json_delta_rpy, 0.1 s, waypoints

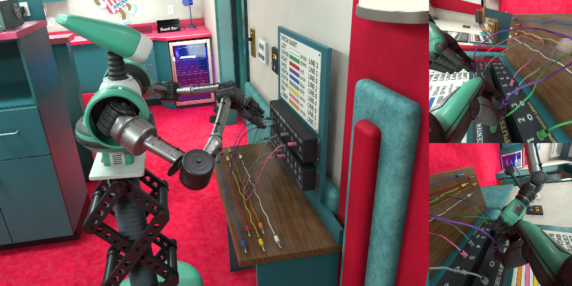R 514 7 1088, 69 0 -72, -1 100 0, 2, tips 15 35 124, 16 59 125, 6 45 63, -10 43 56, -22 41 51. L 557 116 1023, 70 -3 -71, 3 100 -1, 1, tips 15 -36 124, 16 -59 125, 6 -45 63, -10 -43 56, -22 -42 51. Base. Camera 217 -1347 1638, 8 91 -41, 99 -13 -8

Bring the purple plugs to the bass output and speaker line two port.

{"right": {"position": {"x": 3.4, "y": 6.3, "z": -3.8}, "rotation": {"roll": 0.0, "pitch": 0.1, "yaw": -1.1}, "grip": 0.01, "thumb": {"thumb_x": 0.4, "thumb_y": 6.2, "thumb_z": -2.0}, "index": {"index_x": 1.1, "index_y": -5.6, "index_z": -2.2}, "middle": {"middle_x": 0.0, "middle_y": -1.0, "middle_z": 2.0}, "ring": {"ring_x": -0.3, "ring_y": -0.6, "ring_z": 0.5}, "little": {"little_x": 1.0, "little_y": 0.0, "little_z": 1.0}}, "left": {"position": {"x": -1.9, "y": -0.8, "z": -27.8}, "rotation": {"roll": 0.4, "pitch": -0.1, "yaw": 1.4}, "grip": 0.00, "thumb": {"thumb_x": 0.9, "thumb_y": -4.9, "thumb_z": -1.1}, "index": {"index_x": 0.9, "index_y": 6.2, "index_z": -2.2}, "middle": {"middle_x": -0.1, "middle_y": -0.1, "middle_z": 0.0}, "ring": {"ring_x": 0.0, "ring_y": 0.0, "ring_z": 1.0}, "little": {"little_x": 0.5, "little_y": 0.9, "little_z": 0.8}}, "base": {"forward": 0.1, "left": 0.3, "turn_left": 0.0}}
